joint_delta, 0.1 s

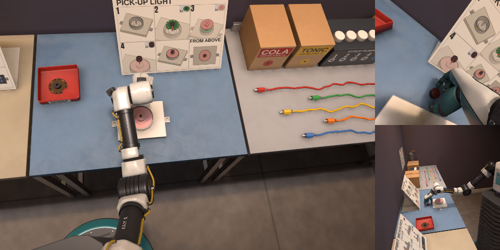R joints 37 17 69 9 -69 9, 621 -394 17, 0 1 -100, 96 -26 0, 26, tips 15 18 124, 15 76 125, 7 43 74, -10 40 66, -22 39 60. Torso joints 365. Base. Camera 82 -281 1075, 31 -22 -92, -32 -94 12

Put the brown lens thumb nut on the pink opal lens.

R497498502494505500501t500500500i500500500m500500500r500501499l500501500 B500500500
